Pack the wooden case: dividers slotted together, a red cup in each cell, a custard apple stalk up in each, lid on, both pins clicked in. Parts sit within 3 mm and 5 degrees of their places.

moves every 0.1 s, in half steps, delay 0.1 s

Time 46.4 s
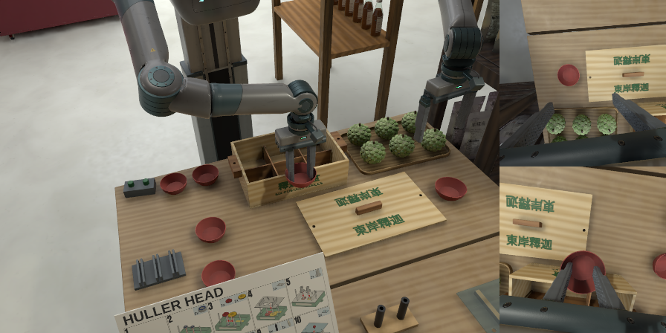C541 R524710477500600499404499474045e440624465 L620689489500600500407500464128e625599572

R573496621502500498500
R571500619
R569502612
R554502593
R538500568
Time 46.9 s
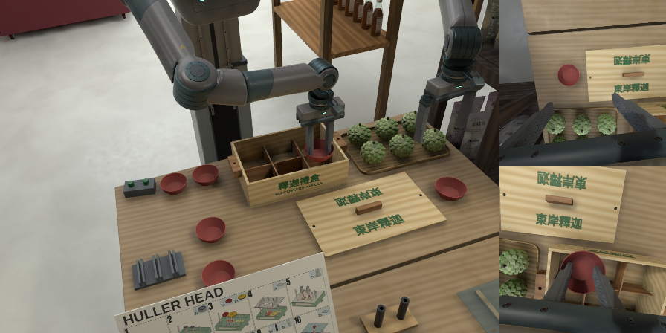C541 R540710502500600500404500474045e458628475 L620689489500600500407500464128e625599572

R520498536
hold
hold
hold
hold
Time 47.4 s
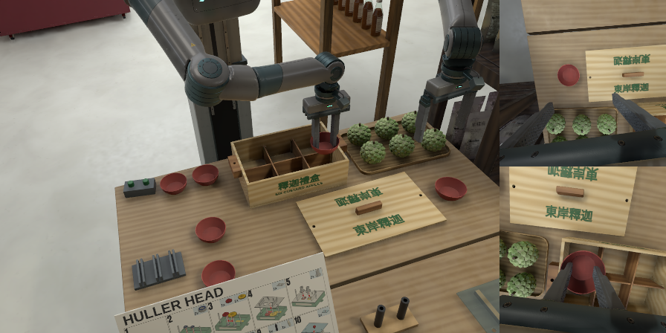C541 R544710509500600500404500474045e465629479 L620689489500600500407500464128e625599572

R498510502
R498526502
R498556502
R498582500
R498600502
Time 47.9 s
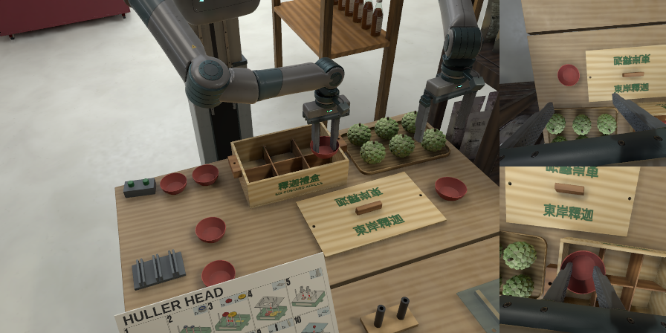C541 R544716509500600500404500474045e465631481 L620689489500600500407500464128e625599572

R498604502e506552546
R496588501e504544542
R496570501e506536536
R498548500
R498534500
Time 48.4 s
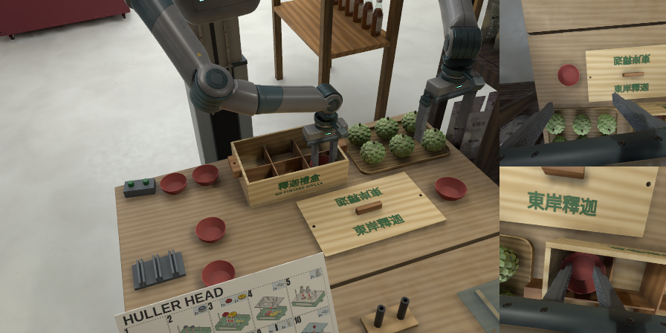C541 R544736508500600500404500474045e466640489 L620689489500600500407500464128e625599572

R498518500
hold
R498500502
hold
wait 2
R498498502500500500490
